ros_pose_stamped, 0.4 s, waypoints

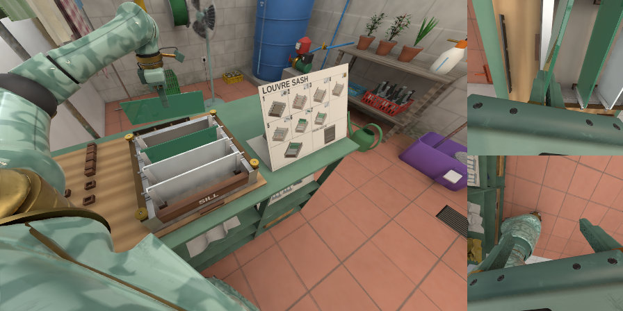R 401 -363 1058, -1 -1 -100, -1 -100 1, 110. L 490 505 953, 0 1 -100, -63 -77 0, 5. Base. Head 32 49. Camera 190 41 1243, 56 34 -75, 52 -85 0
right_pose: {position: {x: 0.4015, y: -0.3633, z: 1.0583}, orientation: {x: 1.000, y: -0.003, z: -0.004, w: 0.004}}
right_gripper: {position: 0.1100}
left_pose: {position: {x: 0.4904, y: 0.5050, z: 0.9526}, orientation: {x: -0.942, y: 0.336, z: 0.001, w: 0.003}}
left_gripper: {position: 0.0048}
base: {forward: 0.0000, left: 0.0000, turn_left: 0.000}
head: {pan: 0.550, tilt: 0.851}

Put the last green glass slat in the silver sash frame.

right_pose: {position: {x: 0.4015, y: -0.3634, z: 1.0582}, orientation: {x: 1.000, y: -0.003, z: -0.003, w: 0.003}}
left_pose: {position: {x: 0.4720, y: 0.4601, z: 0.9541}, orientation: {x: -0.966, y: 0.259, z: 0.005, w: -0.005}}
left_gripper: {position: 0.0000}
base: {forward: 0.0001, left: -0.0001, turn_left: 0.000}
